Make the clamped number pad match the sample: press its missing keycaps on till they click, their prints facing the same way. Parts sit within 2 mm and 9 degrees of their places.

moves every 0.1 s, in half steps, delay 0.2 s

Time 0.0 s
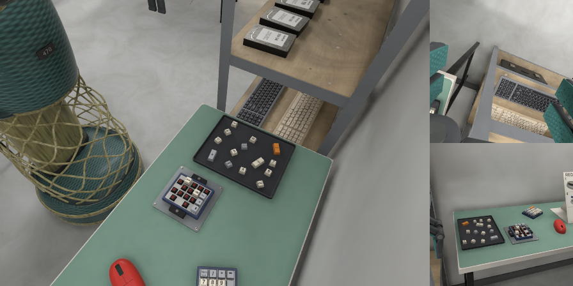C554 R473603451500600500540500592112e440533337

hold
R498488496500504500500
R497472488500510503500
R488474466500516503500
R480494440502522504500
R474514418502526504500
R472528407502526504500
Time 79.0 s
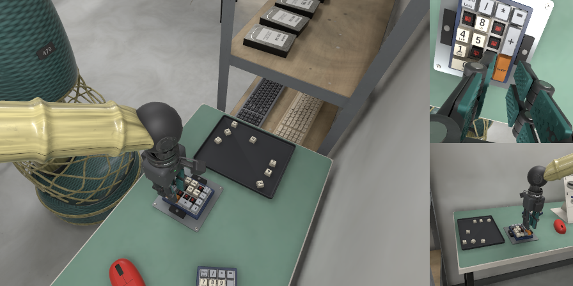C554 R483649319500600500451500413024e385537274

hold
hold
R515490506500502500496
R530480513
R549476521
R564478525500502500500
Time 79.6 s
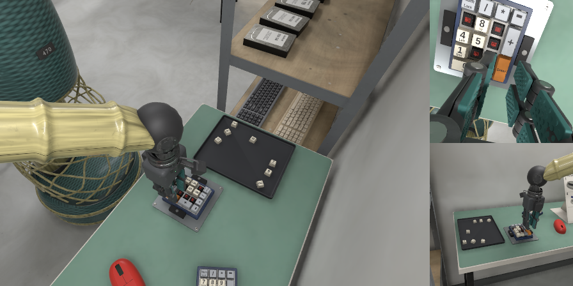C554 R484648319501600500450500413024e386537275

R577486530
R588494533500502500500
R591500535
R589506534498502499500
R589510534
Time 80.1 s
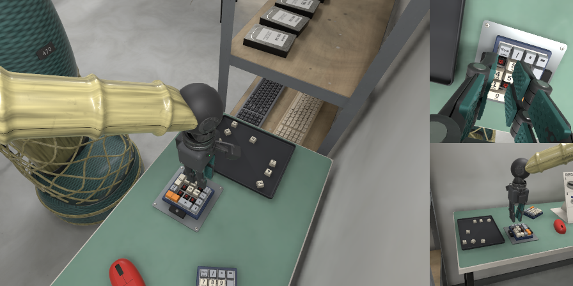C554 R503643327500600500449500414020e401537284

R589512534500502497500
R589518534
R587522534500502500500
R577528530
R568532526500502497500
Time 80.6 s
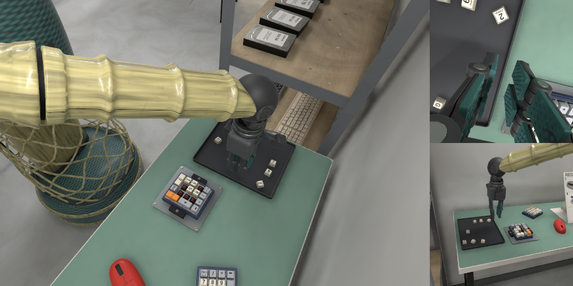C554 R527646336500600500448500415020e422545298

R548530519
R530524510500502497500
R514514505
R504504501
hold
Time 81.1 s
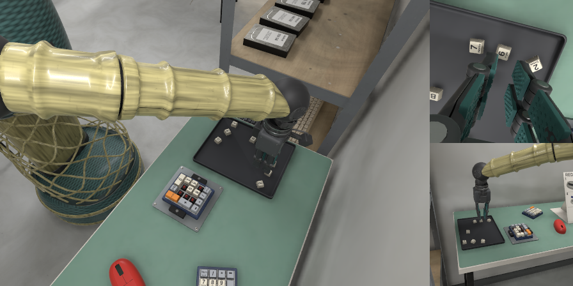C554 R543654342499600500446500416020e436555309

hold
R501512498
R504524498
R504524498
R500518500
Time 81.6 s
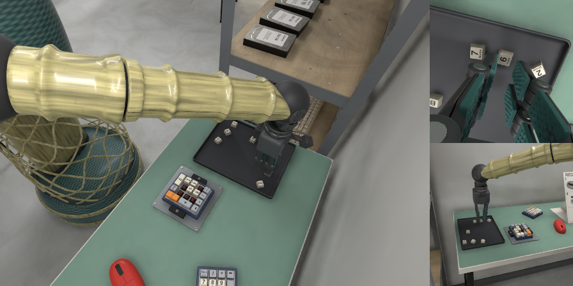C554 R544656342500600500446500416020e436556309

R499510502
R499506502
hold
R500502500
R500500500500498500480
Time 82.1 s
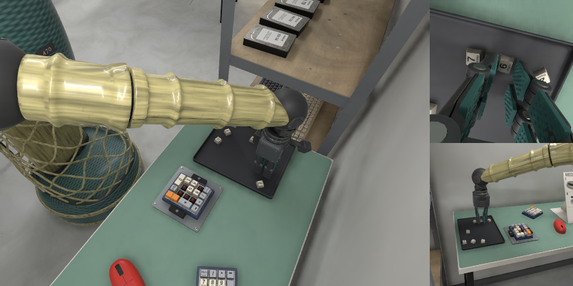C554 R544660342500600500446500416020e437559310

hold
hold
hold
R500498500
R500492500
R500482500
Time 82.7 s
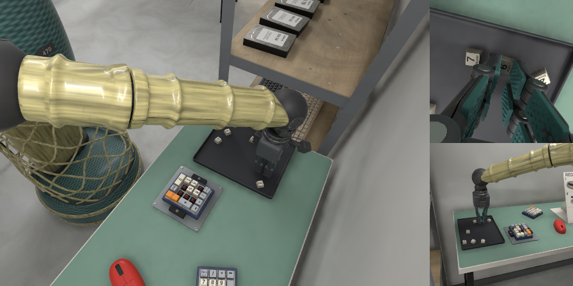C554 R545660342500600500447500415014e437559309

R499470502
R499462502
R500474500
hold
hold
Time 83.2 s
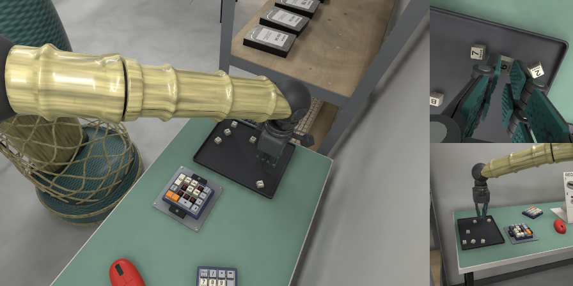C554 R544653342500600500447500415014e436556309

hold
R485486496500516500500
R472474491500532500500
R455464484500548500500
R440466477500560500500
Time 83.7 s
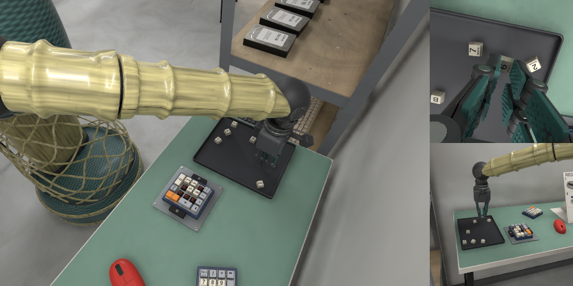C554 R543651341500600500440500420014e435554309

R424470471500564500500
R414476468500566503500
R408484466500568503500
R409490468500566503500e434438481
R408498466500566503500
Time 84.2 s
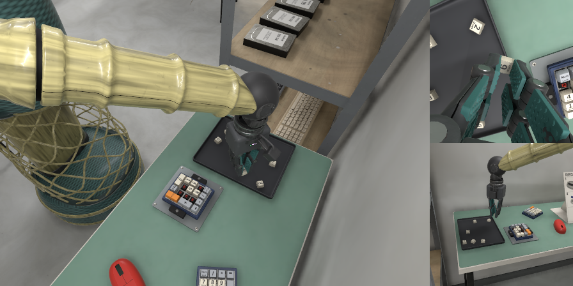C554 R523644334501600500406501466014e421538301

R409504468499566502500
R417516471499566502500
R429522475502564501500
R449526482502552501500
R467524488499538502500
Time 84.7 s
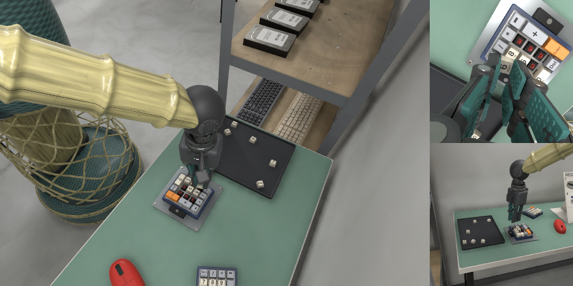C554 R499646325500600500404500529014e404523297

R485514494499520502500
hold
hold
hold
R500512503
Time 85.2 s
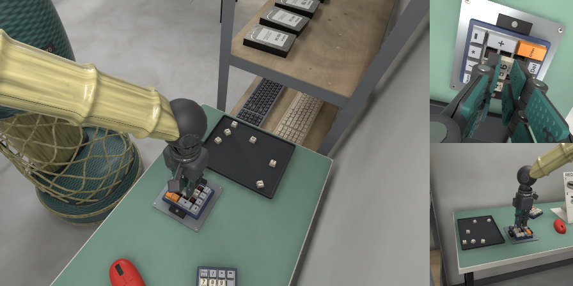C554 R493650323500600500414500551014e401520297

R499522502
R499522502
R500516500
R500510500
R500506500
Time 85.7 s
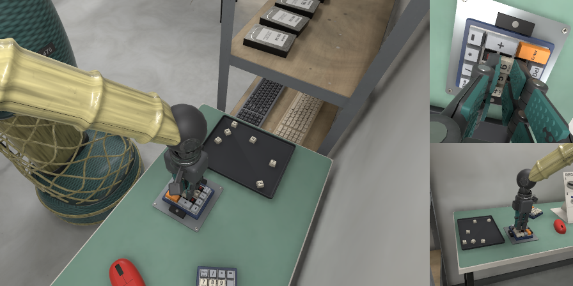C554 R493654323500600500414500551014e403521297

R500504500
R500502500498500499510
R500502500500500500508
hold
hold
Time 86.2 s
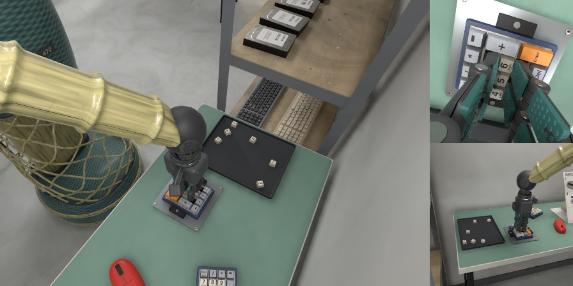C554 R493655323500600500414500551022e403522298

R499502502
R499496502
R499488502
R499488502
R499494502501500498500
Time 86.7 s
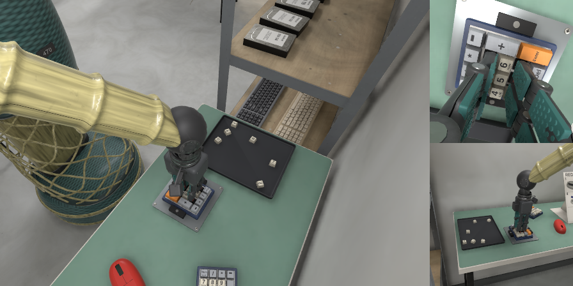C554 R493654323500600500414500551022e403522297

R502498501
R502498501501500498486
hold
R500500500
hold
